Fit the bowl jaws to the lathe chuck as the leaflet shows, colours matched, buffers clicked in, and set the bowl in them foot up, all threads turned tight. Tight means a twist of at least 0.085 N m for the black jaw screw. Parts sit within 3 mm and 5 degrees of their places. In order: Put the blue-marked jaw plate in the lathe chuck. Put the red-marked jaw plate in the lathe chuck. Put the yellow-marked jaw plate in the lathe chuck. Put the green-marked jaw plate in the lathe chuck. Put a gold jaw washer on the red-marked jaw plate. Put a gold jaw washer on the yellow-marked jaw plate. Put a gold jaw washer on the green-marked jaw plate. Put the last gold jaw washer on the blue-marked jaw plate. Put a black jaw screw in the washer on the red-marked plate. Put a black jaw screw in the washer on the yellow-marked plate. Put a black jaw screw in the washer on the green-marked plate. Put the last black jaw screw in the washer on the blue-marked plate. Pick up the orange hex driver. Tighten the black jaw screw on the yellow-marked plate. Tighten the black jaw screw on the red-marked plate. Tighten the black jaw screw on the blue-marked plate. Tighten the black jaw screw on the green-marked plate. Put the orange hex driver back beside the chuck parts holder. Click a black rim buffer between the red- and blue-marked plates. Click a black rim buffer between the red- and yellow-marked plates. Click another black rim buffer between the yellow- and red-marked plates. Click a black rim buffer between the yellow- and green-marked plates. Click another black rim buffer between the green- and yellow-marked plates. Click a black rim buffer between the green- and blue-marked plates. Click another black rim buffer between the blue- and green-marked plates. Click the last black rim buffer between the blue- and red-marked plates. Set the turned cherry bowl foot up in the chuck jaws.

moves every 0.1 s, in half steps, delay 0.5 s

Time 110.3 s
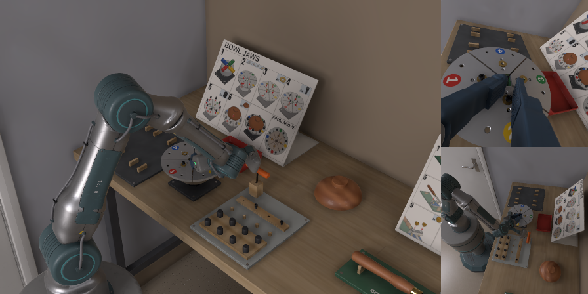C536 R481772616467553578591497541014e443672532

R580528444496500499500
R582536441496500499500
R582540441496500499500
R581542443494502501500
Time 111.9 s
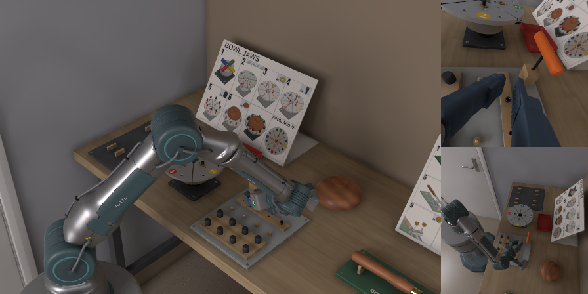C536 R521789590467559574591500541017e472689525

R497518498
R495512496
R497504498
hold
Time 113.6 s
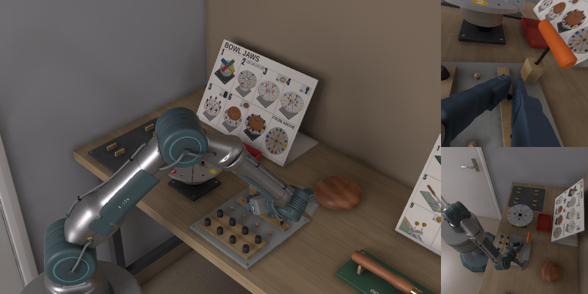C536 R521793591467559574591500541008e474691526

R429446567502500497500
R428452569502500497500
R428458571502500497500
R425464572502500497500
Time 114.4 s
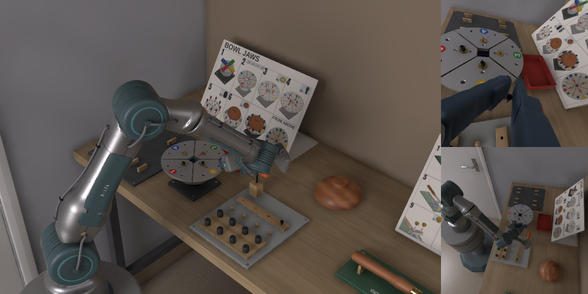C536 R499769614469559574591496541008e449674532

R475514524501500498500
R487512508
hold
hold
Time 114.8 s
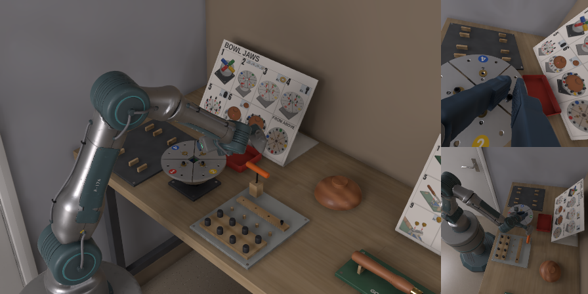C536 R486765627470559575591494541008e442672534

hold
R501506496498500503500
R505514494495500504500
R504514495
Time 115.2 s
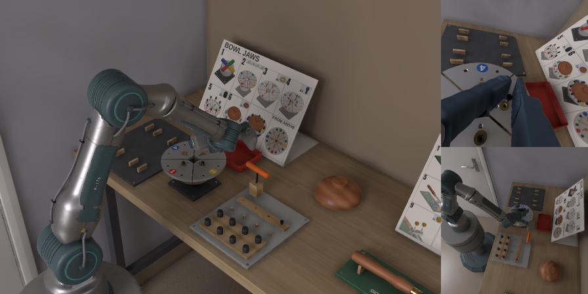C536 R481767632471558576591493541008e440672537

R500510497499500502500
R498506496
R498506496
R498504499
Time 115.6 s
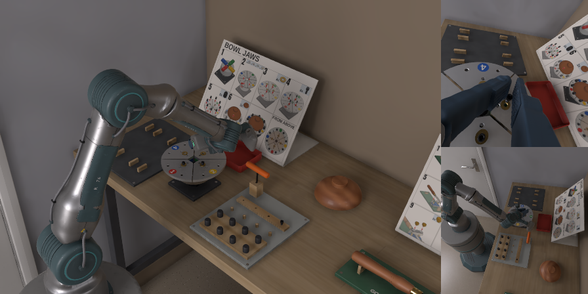C536 R481769631470559575591496541008e441672537

R498504499
R498502499
hold
hold
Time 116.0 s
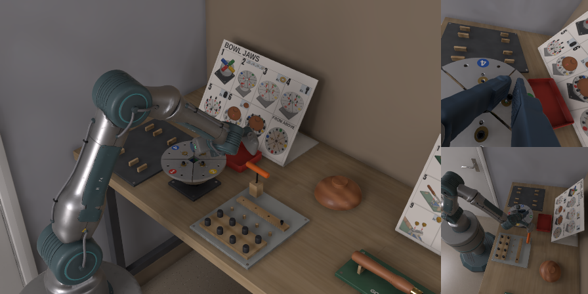C536 R482771631469560574591497541008e442673538

R498502499
R498504499500500500510
R498502499500500500506
hold
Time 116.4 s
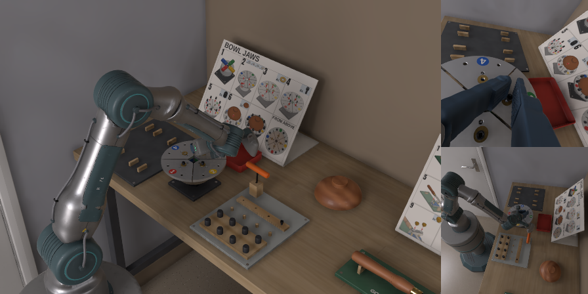C536 R482772631469559574591496541008e443673538

R497498498
hold
hold
R497482498
R498468496
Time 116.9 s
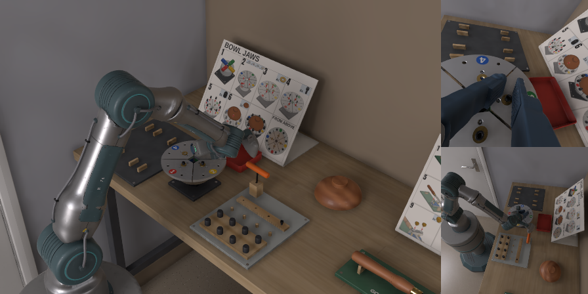C536 R482773631469560574591497541018e443674539

R508464486501500498503
R520474475
R540486455502500501500
R554496440504500505500
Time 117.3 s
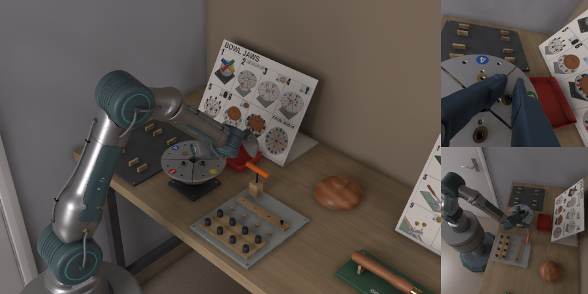C536 R482773631469560574591497541014e443674539

R567506428504500505500
R570512425505500504500
R569518422505500504500
R569520422505500504500
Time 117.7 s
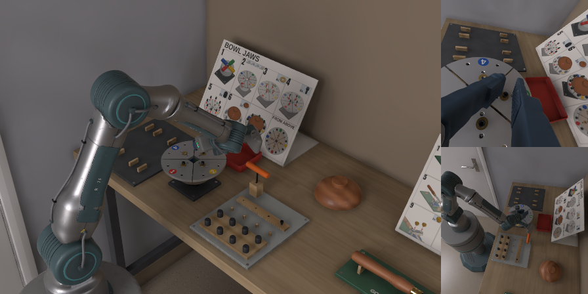C536 R485767628469559574591496541017e441672536

R571522423503500502500
R571524423503500502500
R569526422505500504500
R569530422505500504500
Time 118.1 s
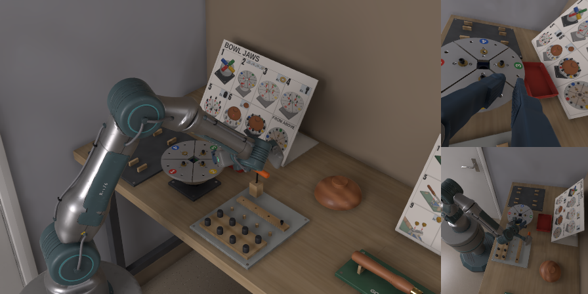C536 R499769613468556576591498541017e450675532

R568532423503500502500
R567532428503500502500
R562532432503500502500
R556534437503500502500
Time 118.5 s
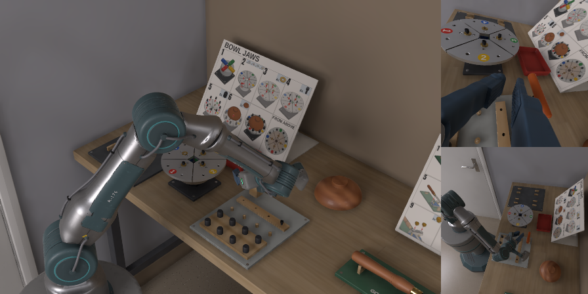C536 R517775594466552578591499541017e466684525

R541530453504500501500
R524524470
R509512487
hold
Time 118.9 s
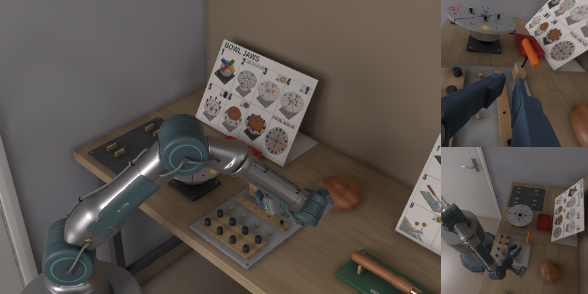C536 R532783579464549580591500541017e479694518

hold
hold
hold
R499504504
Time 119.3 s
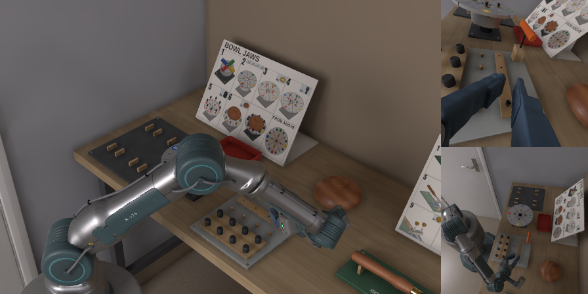C536 R538788572464547581591500541017e485701515

R500512510
R499520509
R498522503
R497520498
R496512495
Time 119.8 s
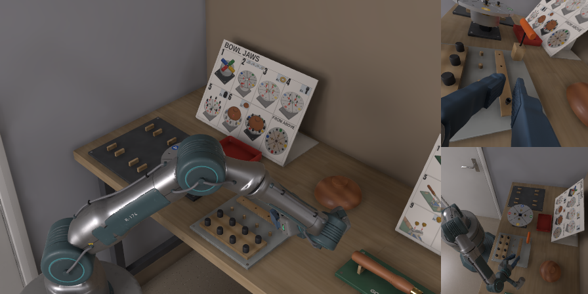C536 R539789572464547581591500541017e485702515

hold
hold
R498500499500500500483
hold
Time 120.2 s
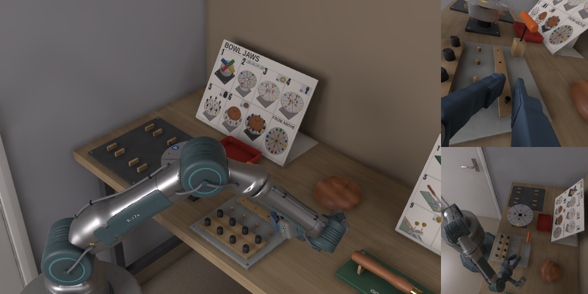C536 R539793574464547581591500541017e487704516

hold
hold
hold
hold
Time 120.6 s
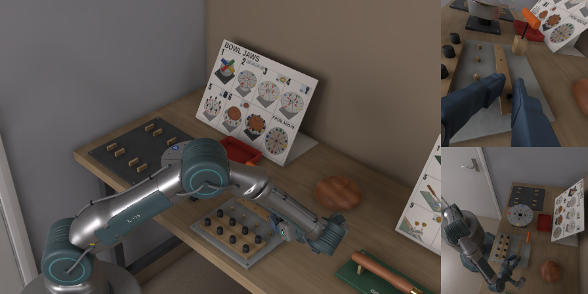C536 R539794573464547581591500541017e487704516

R498484499
R496468499
R484456508
R470454520
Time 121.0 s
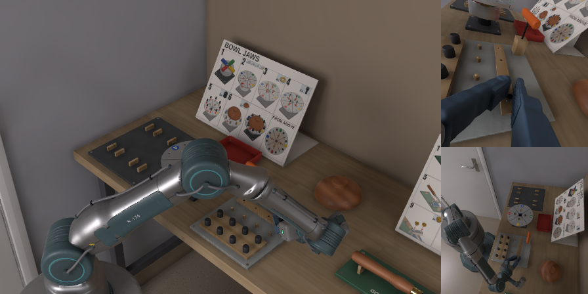C536 R539794573464547581591500541008e488705516

R453454537500498500500
R436454550
R425456559500496500500
R421460561
R418462562502496501500
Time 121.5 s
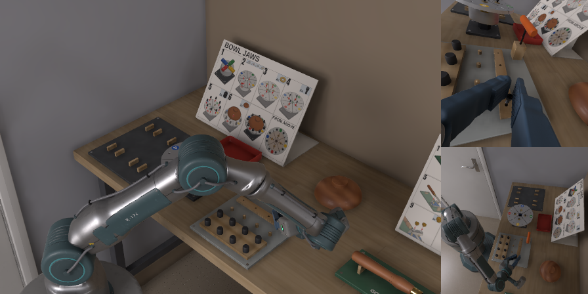C536 R537788575464547581591500541008e483699517

R418464562
R418466562
R420468563500498500500
R419470564500496500500
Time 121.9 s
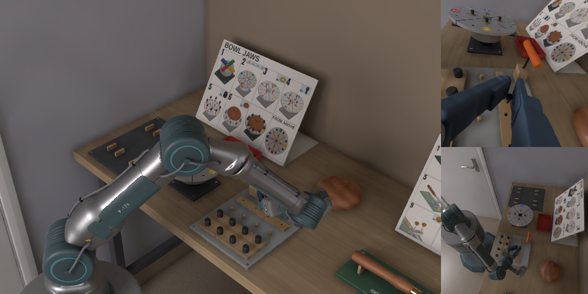C536 R523779586463547580591500542008e472688522

R417472563
R417474563502498501500
R417476563502498501500
R417478563502496501500
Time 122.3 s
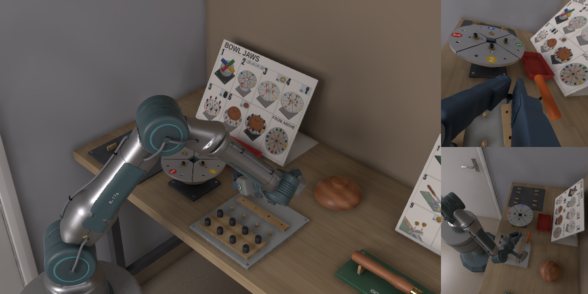C536 R506773599462547580590500543008e460680527

R417482563
R422488560501498498500
R432496552501498498500
R451506536
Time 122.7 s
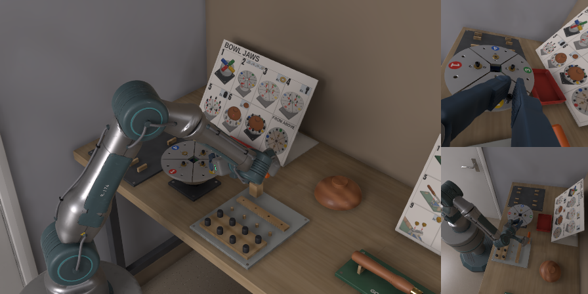C536 R489767614460547579589500545008e448674532

R469512522
R486508509
hold
hold
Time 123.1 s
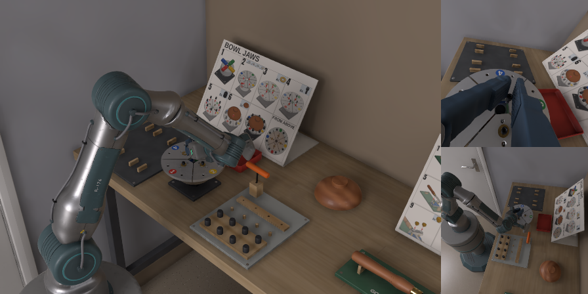C536 R474765625459547578588500547008e441672535

R499504494498500499500
R500512493498500496500
R502514494
R500510497
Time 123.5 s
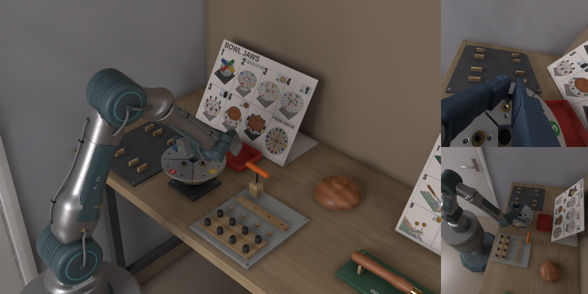C536 R466767632458547578588500547008e439672537

R498508499
R498506499
R500504497
R498502496
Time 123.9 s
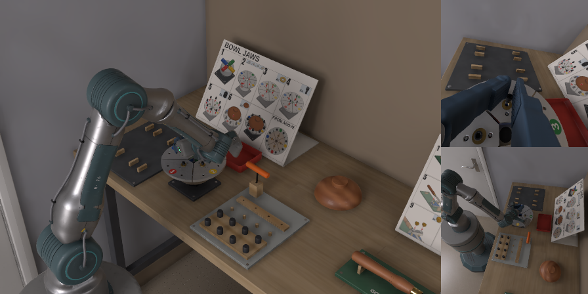C536 R467769631459548578588499547008e439672537

R497502498
R497504498
hold
hold
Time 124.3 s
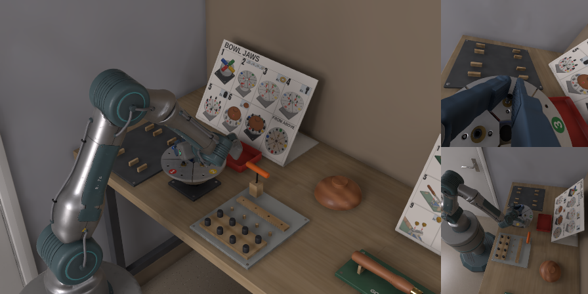C536 R467771631459548578588499547008e441673538

R497496498
R497488498
R497478500
R499476502
R497484500
hold
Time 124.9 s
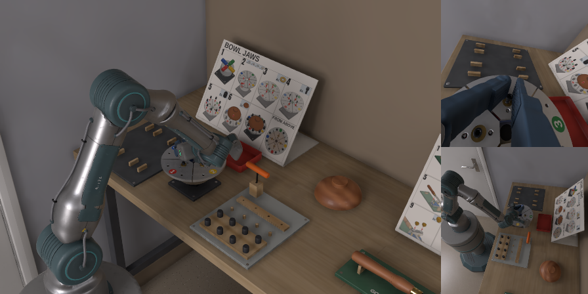C536 R467771631459548578588499547008e441673538

R498496499
R498496499
R498498499
R498504499497500500500
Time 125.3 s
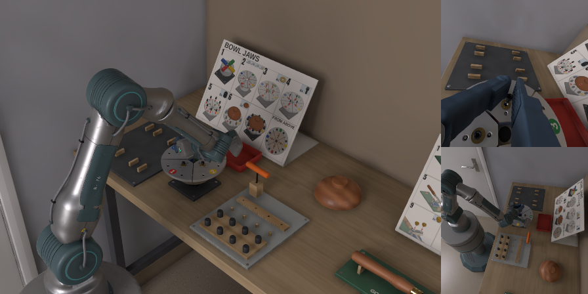C536 R467768631459548577588499547008e439672537

R498512499496500499500
R498512499
R497510498
R497506498
R497506498
R498504499
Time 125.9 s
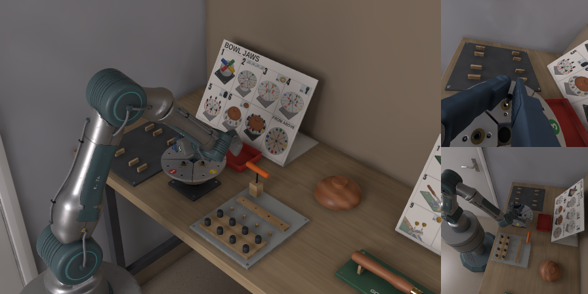C536 R467769631459549577588500547008e439672538

R498504499
hold
R498500496
hold
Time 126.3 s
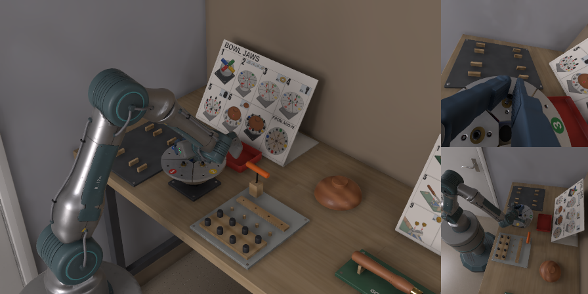C536 R467771631459550577588500547008e440672538

hold
R498498499
hold
hold
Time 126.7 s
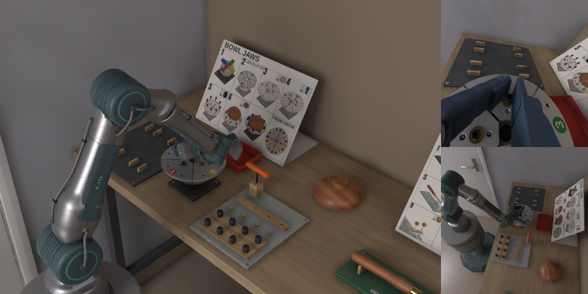C536 R467772631459550577588500547008e441673539

R497500498
R497504498500500500510
R498502499500500500506
hold
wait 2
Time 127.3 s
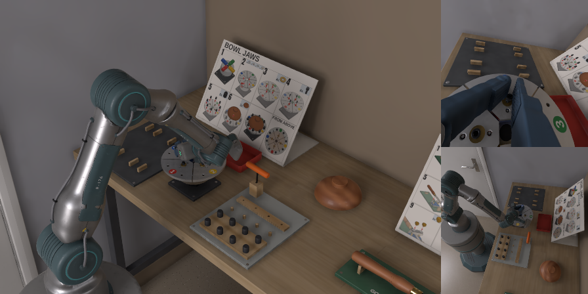C536 R467773631459550577588500547008e441673539

hold
hold
hold
R497484498
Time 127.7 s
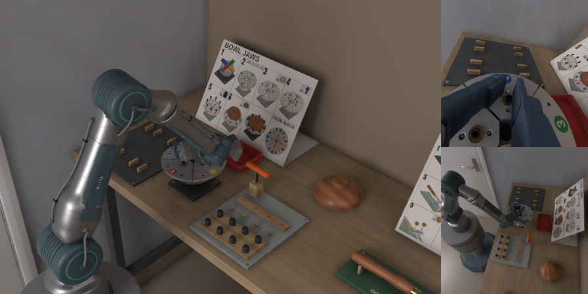C536 R467773631459550577588500547014e441673539

R500470497498498499516
R506466495492484494500
R515474489485468487500
R529482484478450479500
R535486479474436471500
R540490475476428465500
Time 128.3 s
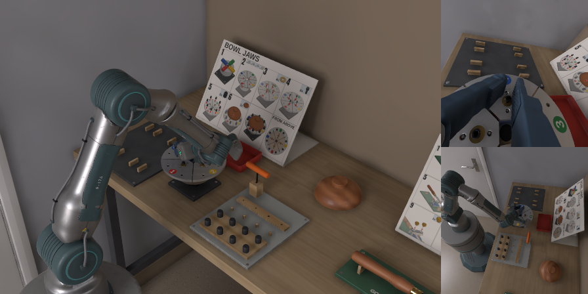C536 R467772631459550576588500547014e441673539

R542492473481424461500
R543492472488422459500
R542492473495420459500
R543494472503420462500
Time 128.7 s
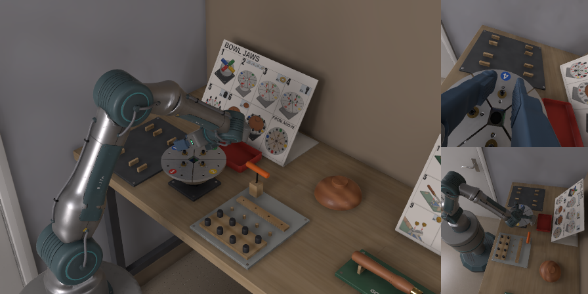C536 R473767628446566551567497575030e444676543

R543496472506418465500
R544496470511416468500
R544496473516416472500
R546498471519414477500
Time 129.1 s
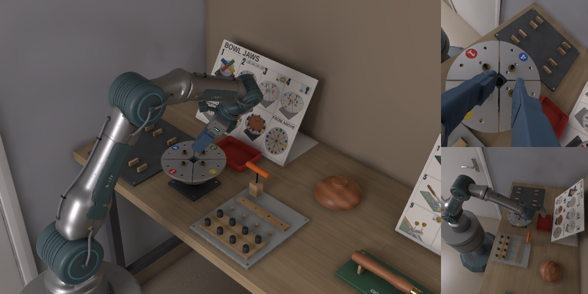C536 R481765624448584517522493597030e448680550

R547498470520414483500
R547500470520414490500
R547500470519412494500
R548500471518412499500
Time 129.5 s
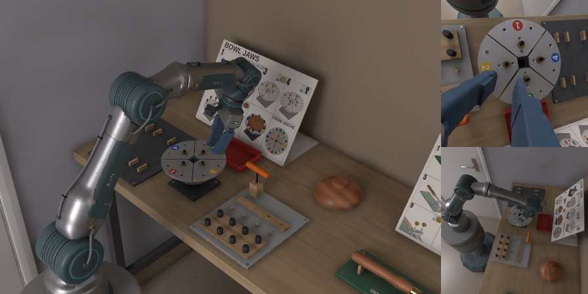C536 R492765617469595496453488587030e448682553

R550500469516412502500
R548504471512410504500
R548506471508410506500
R547508473505414506500
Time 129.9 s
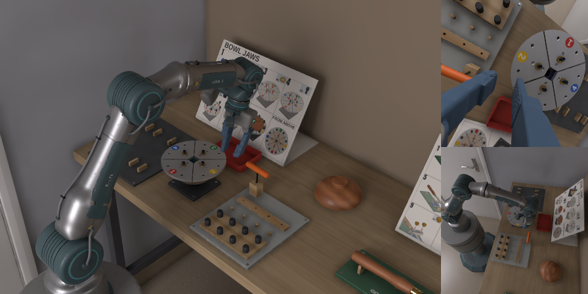C536 R503766611480598495409483539030e448681551

R542510473501422506500
R530512480498440503500
R519512487499460502500
R509508491498480499500
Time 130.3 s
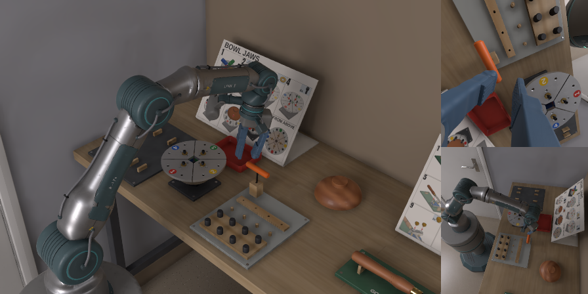C536 R514767606480598492406479473030e455685551

R501500496498494499500
hold
hold
R498508499500498500494
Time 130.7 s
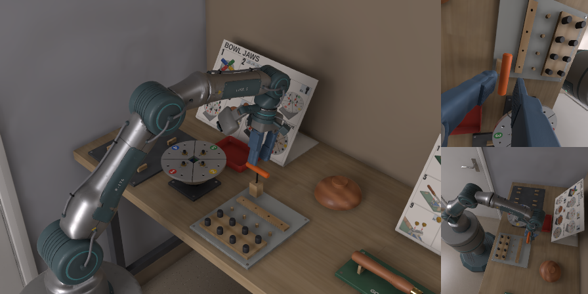C536 R521769602481597485427476437030e459689553

R500518500
R500524500500498500500
R498524499
R497524498
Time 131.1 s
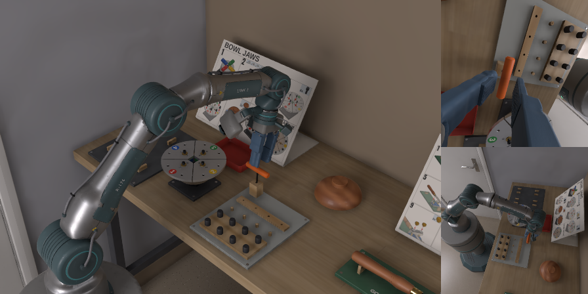C536 R522770601482597483430476433030e460690554

R497520498
R498510499
hold
hold
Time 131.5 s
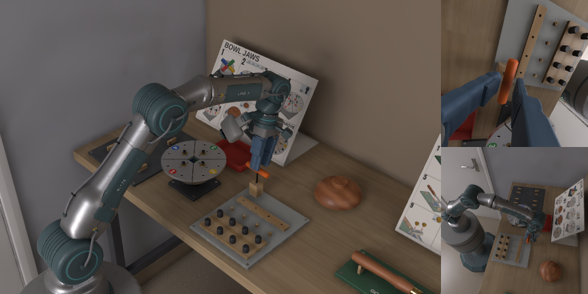C536 R522774602482597483431475432024e460691554

R498496499501500498476
hold
hold
hold
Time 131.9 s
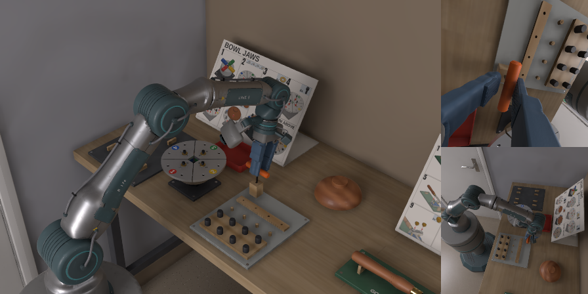C536 R522778602482597483431475432024e461692555

hold
hold
R498474499
R498452499
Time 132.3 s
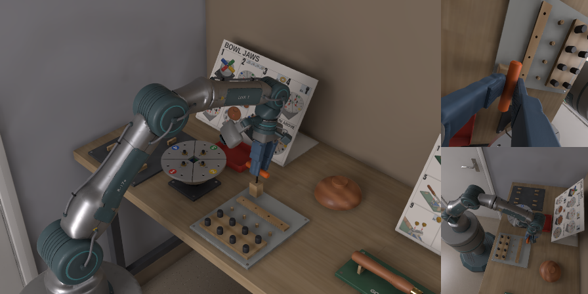C536 R522778602483597483431476432016e461691555

R498436499
R496436499501496498500
R483444500500482500500
R466452502500464500500
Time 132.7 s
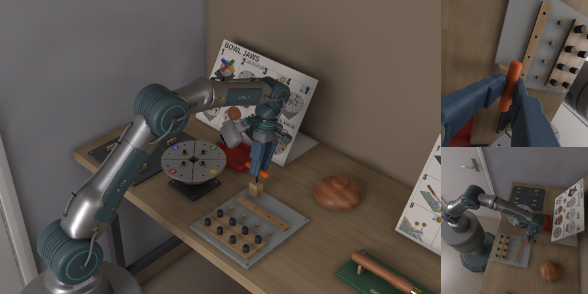C536 R522777602482597482431475432016e461691555

R445458507500442500500
R429460510498424499500
R420462511498412499500
R420464511498410499500
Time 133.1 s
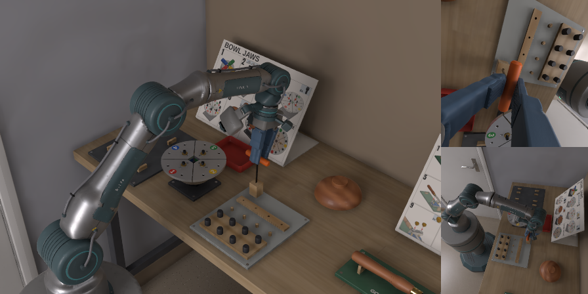C536 R522766602483597482433476430016e459690554

R420470511500410500500
R420474511500412500500
R423476508500416500500
R430482508500422500500
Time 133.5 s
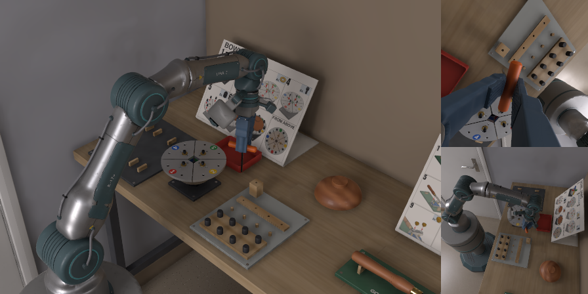C536 R510758604493597477472476407016e449682552

R445492507500440500500
R462498505500460500500
R482500501500480500500
hold
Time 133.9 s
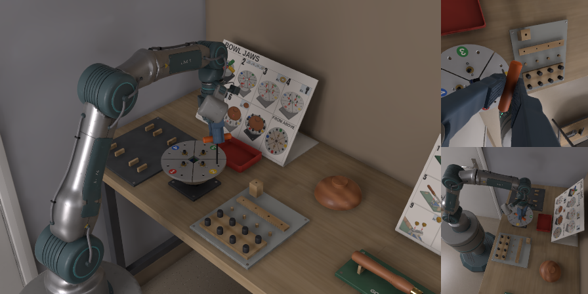C536 R491751606511597478542476413016e429671544

hold
R497496498
hold
hold
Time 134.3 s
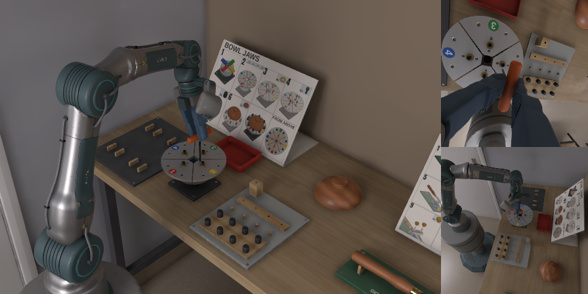C536 R483751608518597483568475431016e423668539

R505500504501500498500
R511500505502498497500
R509502504
R502504501
